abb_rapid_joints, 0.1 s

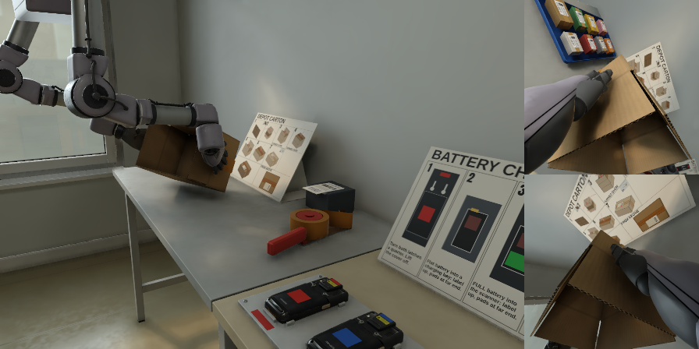R joints -13 6 96 73 -62 29, 365 -86 190, -11 99 -10, 84 4 -54, 31, tips 56 104 74, 30 143 97, 5 155 100, -20 145 97, -44 122 85. L joints -34 2 110 71 -33 34, 311 117 190, 38 -92 -9, -76 -37 54, 31, tips 56 -104 74, 30 -144 95, 5 -157 98, -20 -146 96, -44 -122 85. Torso joints 695. Base. Camera -230 -1187 434, 59 76 -26, 79 -61 1
T_ROB_R: MoveAbsJ [-12.7,6.2,96.0,72.8,-61.8,28.9], vmax, fine, tool0;
T_ROB_R: g_MoveTo 30.5;
T_ROB_R: Set_thumb [55.6,103.7,74.1];
T_ROB_R: Set_index [30.3,143.1,97.1];
T_ROB_R: Set_middle [5.0,155.3,99.7];
T_ROB_R: Set_ring [-20.1,144.6,97.2];
T_ROB_R: Set_little [-44.2,121.8,85.1];
T_ROB_L: MoveAbsJ [-34.0,2.1,109.6,70.6,-32.6,34.3], vmax, fine, tool0;
T_ROB_L: g_MoveTo 31.2;
T_ROB_L: Set_thumb [55.6,-103.8,74.0];
T_ROB_L: Set_index [30.4,-143.6,94.6];
T_ROB_L: Set_middle [5.0,-156.5,97.6];
T_ROB_L: Set_ring [-20.2,-145.9,96.0];
T_ROB_L: Set_little [-44.3,-122.0,85.5];
Set_torso [694.9];
Set_base [0.0,0.0,0.0];

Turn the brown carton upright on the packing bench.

T_ROB_R: MoveAbsJ [-9.4,4.4,98.2,63.8,-71.6,42.7], vmax, fine, tool0;
T_ROB_R: g_MoveTo 14.4;
T_ROB_R: Set_thumb [56.2,104.2,74.2];
T_ROB_R: Set_index [30.3,139.5,100.6];
T_ROB_R: Set_middle [5.0,146.7,109.1];
T_ROB_R: Set_ring [-19.1,139.9,101.7];
T_ROB_R: Set_little [-44.4,121.7,85.0];
T_ROB_L: MoveAbsJ [-33.6,-1.0,114.3,55.2,-40.5,54.4], vmax, fine, tool0;
T_ROB_L: g_MoveTo 16.8;
T_ROB_L: Set_index [30.4,-142.2,95.1];
T_ROB_L: Set_middle [5.0,-150.5,105.6];
T_ROB_L: Set_ring [-20.3,-143.4,99.4];
T_ROB_L: Set_little [-44.1,-122.1,85.3];
